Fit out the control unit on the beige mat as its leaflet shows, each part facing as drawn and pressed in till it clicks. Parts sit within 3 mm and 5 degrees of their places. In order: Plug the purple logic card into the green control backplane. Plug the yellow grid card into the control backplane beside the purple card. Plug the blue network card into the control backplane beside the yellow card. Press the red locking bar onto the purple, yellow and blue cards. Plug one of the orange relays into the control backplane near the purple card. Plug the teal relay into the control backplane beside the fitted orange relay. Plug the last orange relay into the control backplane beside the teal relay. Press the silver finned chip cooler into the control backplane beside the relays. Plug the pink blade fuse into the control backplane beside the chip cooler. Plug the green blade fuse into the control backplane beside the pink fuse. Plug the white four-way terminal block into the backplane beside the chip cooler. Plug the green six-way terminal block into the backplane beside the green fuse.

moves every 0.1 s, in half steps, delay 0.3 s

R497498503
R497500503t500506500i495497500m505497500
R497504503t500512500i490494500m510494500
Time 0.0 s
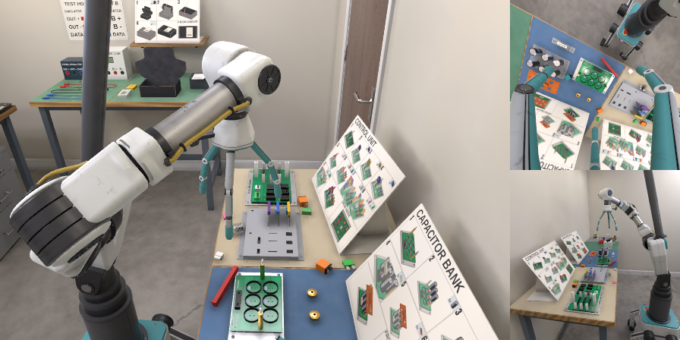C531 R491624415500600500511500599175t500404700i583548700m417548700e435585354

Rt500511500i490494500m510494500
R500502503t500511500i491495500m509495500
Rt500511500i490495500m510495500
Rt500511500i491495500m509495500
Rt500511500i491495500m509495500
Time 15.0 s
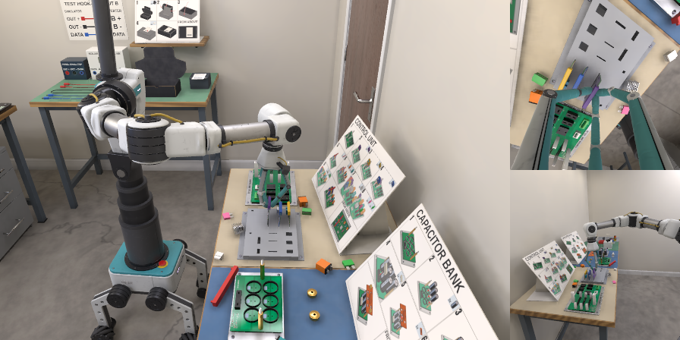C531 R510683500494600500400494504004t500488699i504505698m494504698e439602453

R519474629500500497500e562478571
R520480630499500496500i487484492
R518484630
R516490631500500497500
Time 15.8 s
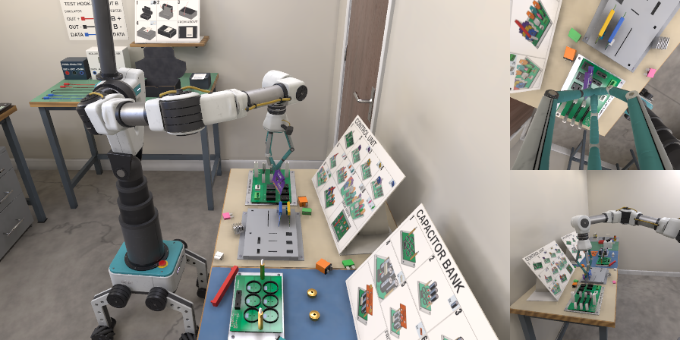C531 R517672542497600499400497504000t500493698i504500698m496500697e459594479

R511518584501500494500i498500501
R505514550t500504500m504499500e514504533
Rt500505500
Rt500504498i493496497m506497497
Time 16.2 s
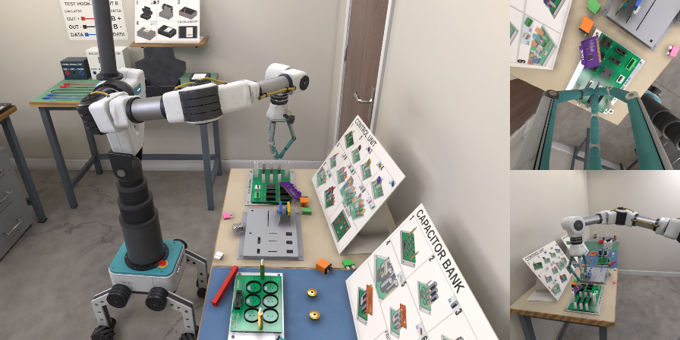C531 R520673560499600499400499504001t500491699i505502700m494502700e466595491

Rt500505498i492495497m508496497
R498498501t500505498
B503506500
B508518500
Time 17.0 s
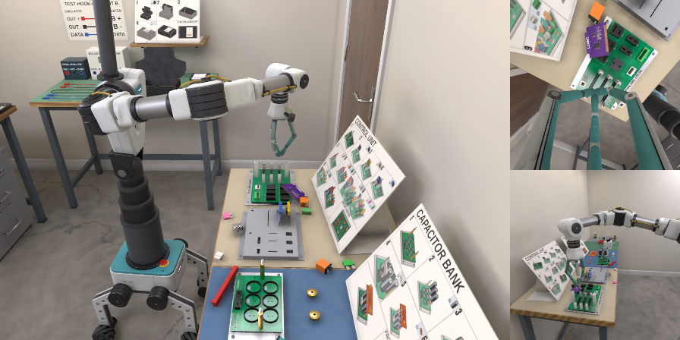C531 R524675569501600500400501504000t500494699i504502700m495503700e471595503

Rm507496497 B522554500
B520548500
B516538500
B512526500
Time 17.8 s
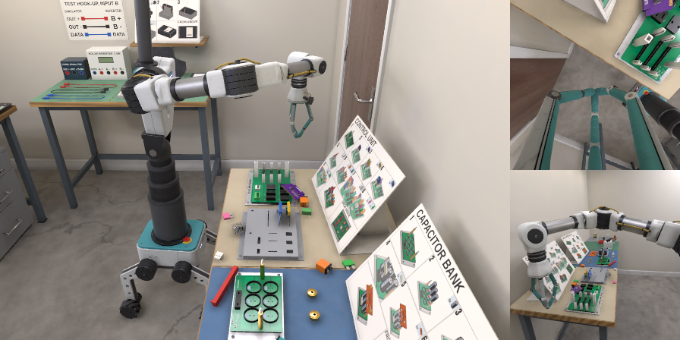C531 R543675608501600498400501504000t500494699i504502700m495502700e489595535

hold
Ri493496496
Ri494496497
hold
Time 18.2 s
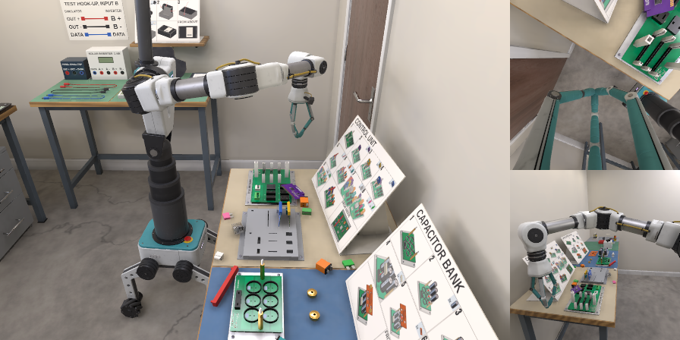C531 R543675605501600499400501504000t500494699i504502700m495502700e489595535

hold
hold
R499494498500516503500
R499490496498534507500
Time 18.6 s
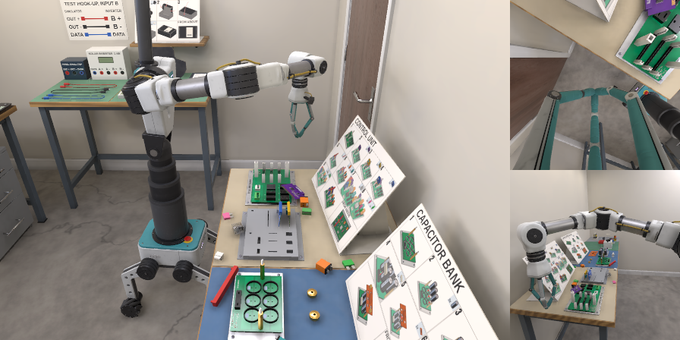C531 R543675607501600499400501504000t500494699i504502700m495502700e489595536

R500488487496552508500
R501490476493562511500t500504498
R501492463492570512500t500494500i504502499m496502499
R502494452492572512500t500477501i521512501m480512501
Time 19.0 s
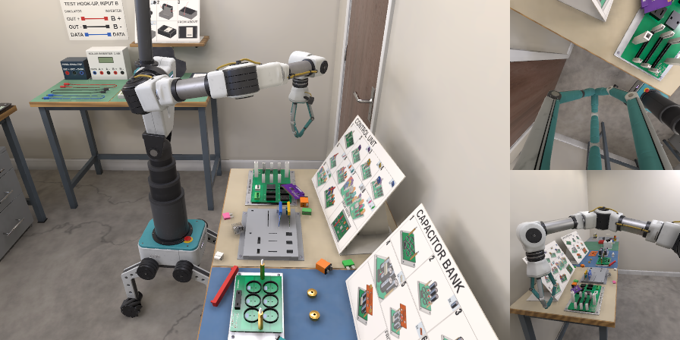C531 R543674606499600499401499512000t500494699i504502700m495502700e489595536

R502498439489574512500t500468500i531518500m469518500
R502502429489572512500t500474500i526515500m474515500
R501506419486572511500m487508499
R500510415486572511500t500496500
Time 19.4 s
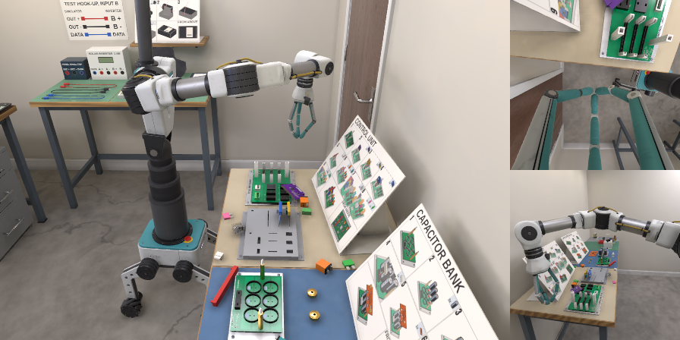C531 R543673600492600497413494549016t500484700i511506700m488506700e489594536

R500512410483572511500
R501516409482572509500i499500500m501500500
R501518406479570509500i499500500
R501522406478570510500
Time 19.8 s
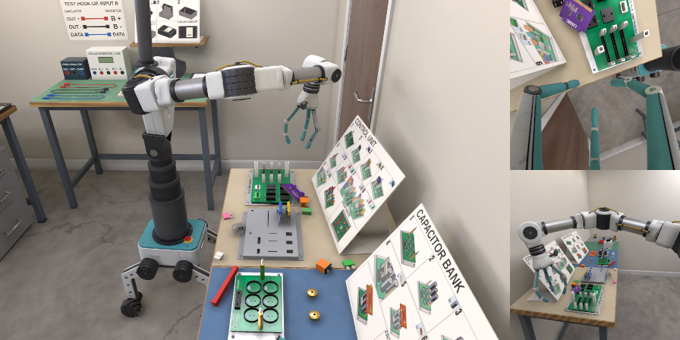C531 R543674587483598495442494581072t500458700i537521700m463521699e488595532

R500524408476570509500e496512485
R500526410476570509500
R498526414473570509500
R496530421471568508500
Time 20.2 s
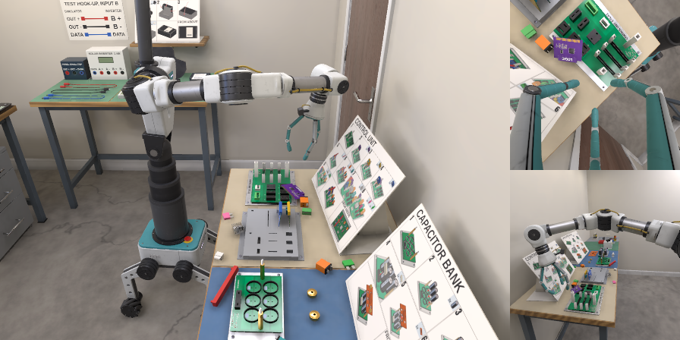C531 R543677570474596493481502598072t500458700i537521700m463521699e486597527

R496532431469568507500
R497532438469566507500
R495532450469566507500
R494534461468564508500
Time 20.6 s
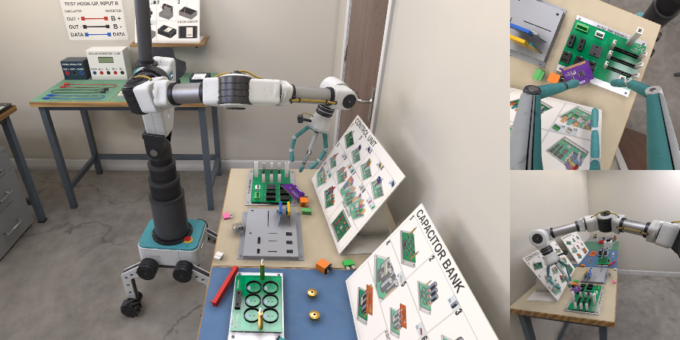C531 R542683553465593492527519594072t500458700i537521700m463521699e486601525

R494530477471556505500
R494524487474544503500
R496512495483526501500
R496506501491512502500
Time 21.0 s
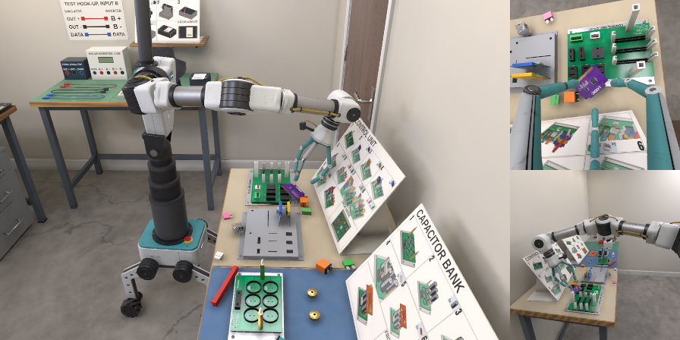C531 R541688545458590491556534576072t500458700i537521700m463521699e487604526

hold
hold
hold
hold
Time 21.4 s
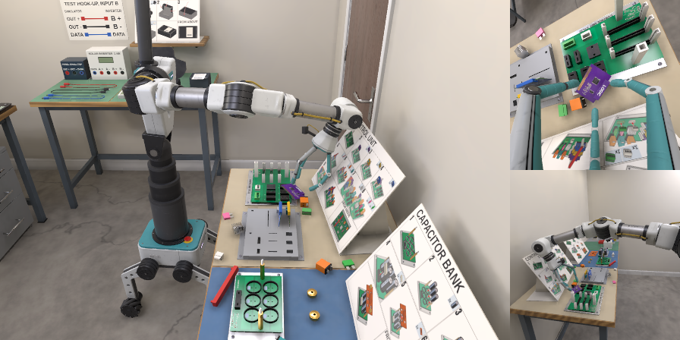C531 R540692543454588489569543558072t500458700i537521700m463521699e489607529

hold
hold
hold
R498496504499500498500
R499496508
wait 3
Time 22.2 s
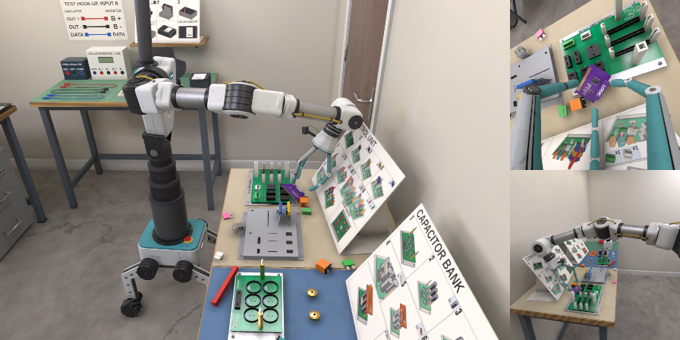C531 R540692543454588489569543558072t500458700i537521700m463521699e489607529

hold
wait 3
R493510501498500501500
R487522500
R480534498
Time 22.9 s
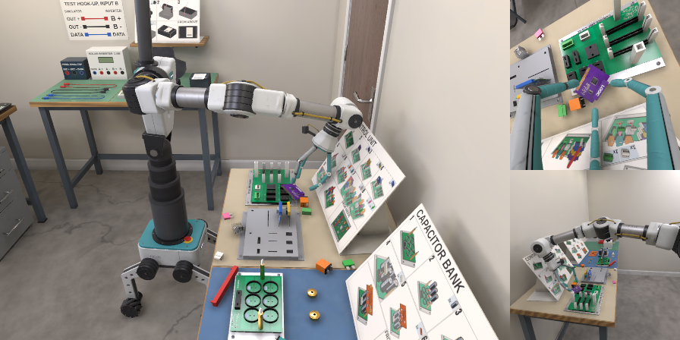C531 R541692544454588489569543558072t500458700i537521700m463521699e489607529

R480532498
R483524498
R488514502t500503500i497498500m502499500
Rt500505500i495497500m504498500
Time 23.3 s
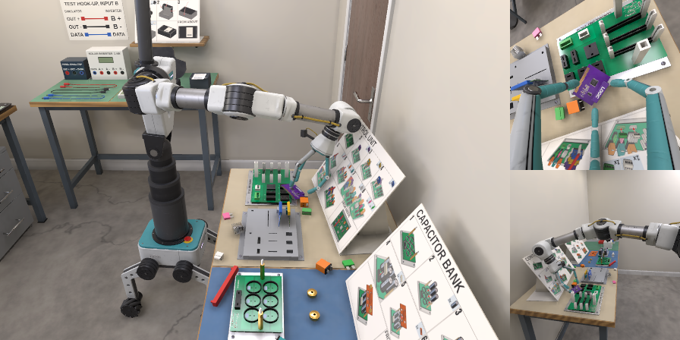C531 R539696543454588488569544558072t500458700i537521700m463521699e489609528

R494500502t500505500m504498500
Rt500505500i495497500m504498500
Rt500502499i497498499m503499500
Rt500503499i494497498m505498499
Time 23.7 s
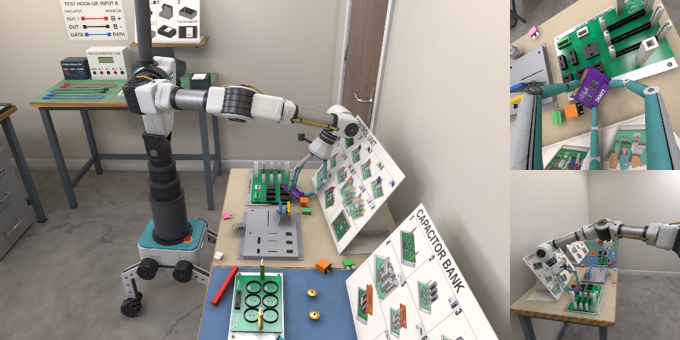C531 R537699543454588488569544558064t500462700i533519700m466519699e488610527

hold
Rm505498499
hold
Ri495499500
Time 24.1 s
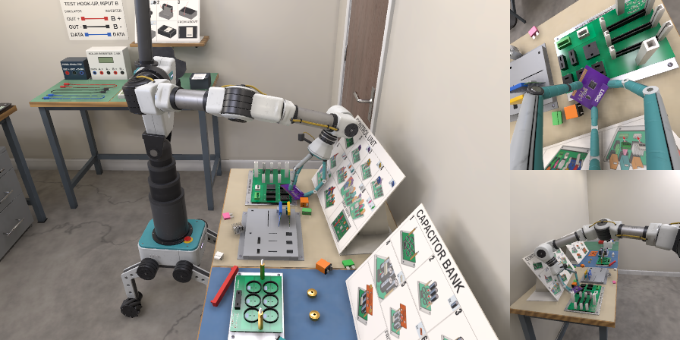C531 R537699543454588488569544558059t500466699i532516699m466518699e488610526

hold
hold
hold
hold
hold
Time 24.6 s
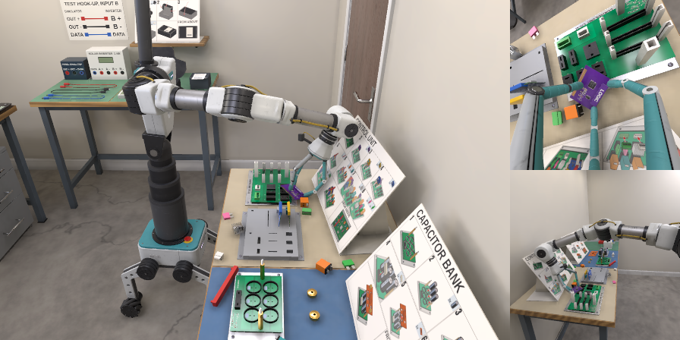C531 R537699543454588488569544558059t500466699i532516699m466517699e488610526

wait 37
R498472501
R498446501
R498422501
R497418503503498500500
R496436501509484498500
R494458502516466495500
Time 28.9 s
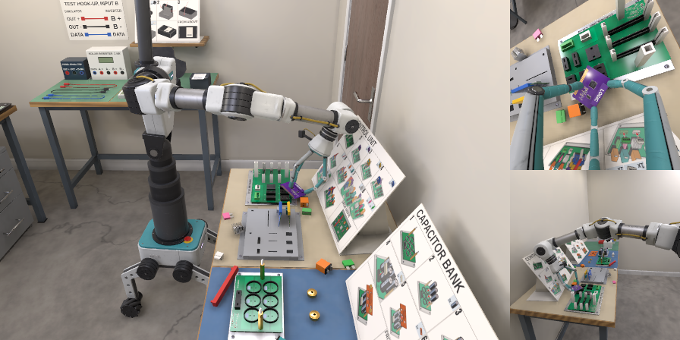C531 R537692543454588488569544558059t500466699i532516699m466517699e487606526

R492476499524450491500
R492480499525442490500e473474463
R489482496527438489500
R489480496525434490500
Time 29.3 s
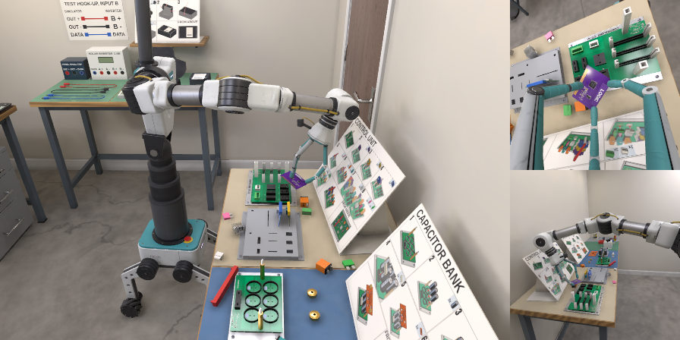C531 R537684543457589488562539568059t500466699i532516699m466517699e485602524

R487482493525432490500i495499499
R487482490522430490500
R486484489521430488500
R483484488518430488500
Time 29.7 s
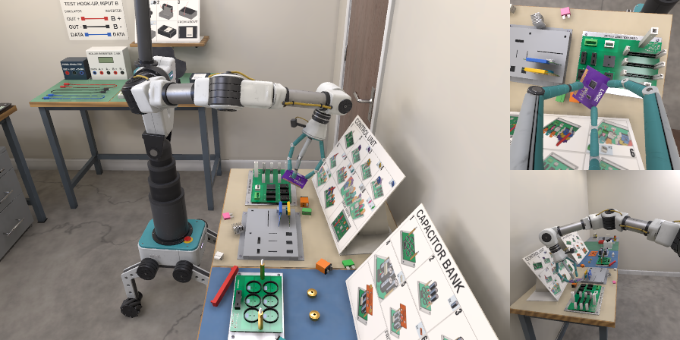C531 R536681542468594488529521593059t500466699i532516699m466517699e478596514

R482484487516430487500
R482486487514430489500
R480486485511430488500
R479488484510430490500e451494455
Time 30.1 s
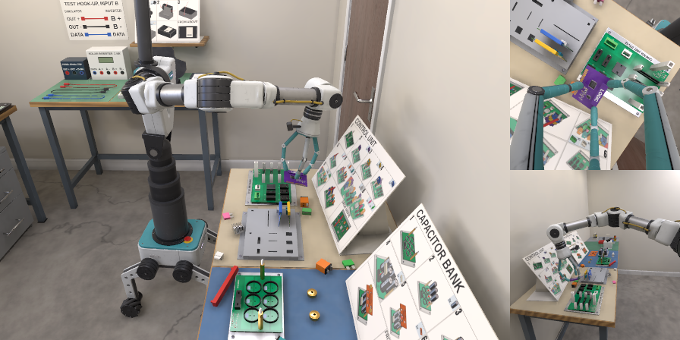C531 R535680539479597489494510599059t500466699i532516699m466517699e473595508

R478488482508428488500
R479490481506428488500
R478490479503428487500
R478490479500428487500
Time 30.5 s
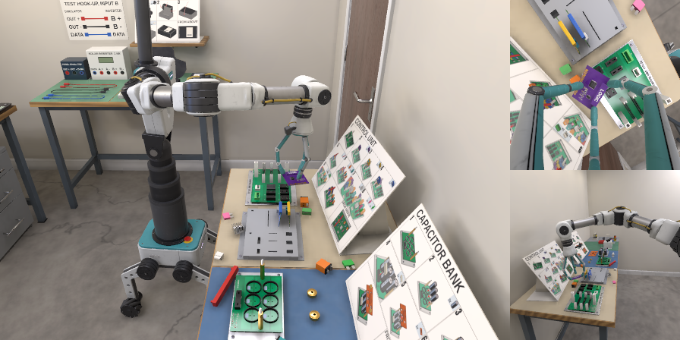C531 R533678536491599489455506589059t500466699i532516699m466517699e465594500

R475492479500428487500
R475494479497428487500
R474494477494428487500
R476494476491428486500
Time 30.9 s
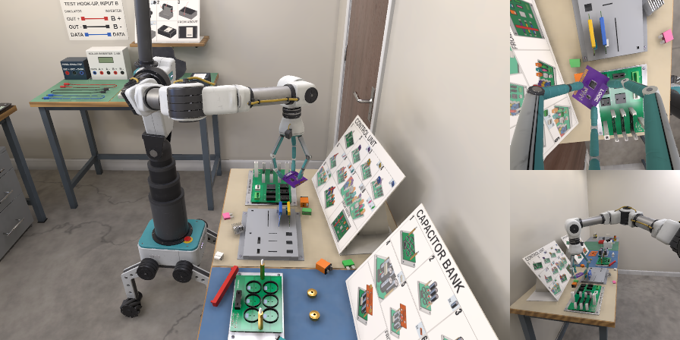C531 R530677533503599489422509562059t500466699i532516699m466517699e455594492

R476494476490428488500e434512463
R474496475487430487500
R473498476484430487500
R473498476484430487500
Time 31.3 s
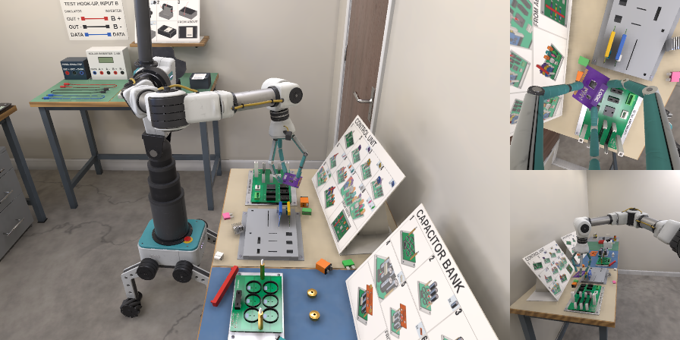C531 R526676528517598490403519518059t500466699i532516699m466517699e442597483

R473500476482430487500
R476500476479430486500
R474502475476432486500
R476502476476432486500
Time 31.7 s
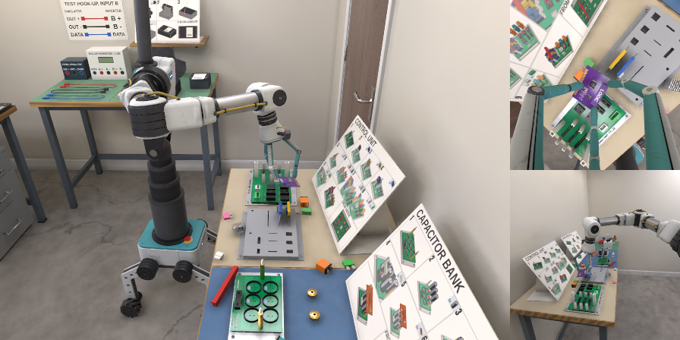C531 R523676523529595491406526476059t500466699i532516699m466517699e430601478

R473502476474434487500
R474502477473434486500
R476504476470434485500
R476504476467436485500
